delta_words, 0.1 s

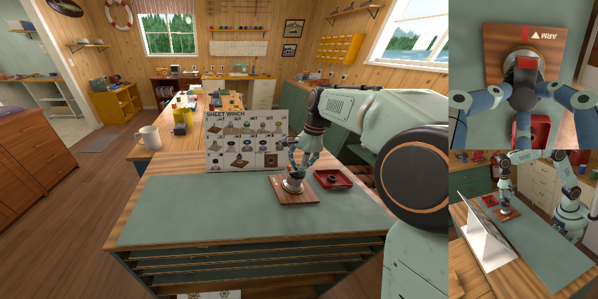R 294 381 442, 0 100 1, 38 -1 92, 30, tips 0 -23 146, 20 11 147, -20 12 146. Base. Head -2 34. Camera 523, 0 57 82, 100 0 0

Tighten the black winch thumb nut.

R up 1 cw 27 close 14t500513494i481490490m518490491 B500500500
